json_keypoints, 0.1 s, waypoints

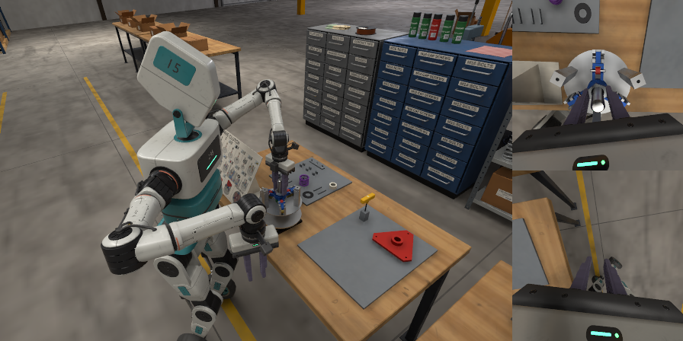R 399 -328 1028, 0 0 -100, -86 -50 0, 30. L 374 175 960, 1 0 -100, 85 -53 1, 40. Base. Camera 579 -878 1789, -24 80 -56, 97 25 -5
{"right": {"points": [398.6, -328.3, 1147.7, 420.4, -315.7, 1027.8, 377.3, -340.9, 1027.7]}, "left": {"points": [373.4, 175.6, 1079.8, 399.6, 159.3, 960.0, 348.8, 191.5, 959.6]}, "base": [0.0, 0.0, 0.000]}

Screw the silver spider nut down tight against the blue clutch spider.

{"right": {"points": [397.2, -329.0, 1148.3, 420.7, -315.8, 1028.8, 377.5, -340.7, 1027.9]}, "left": {"points": [373.9, 175.0, 1078.6, 386.5, 154.2, 958.6, 362.7, 196.7, 958.6]}}
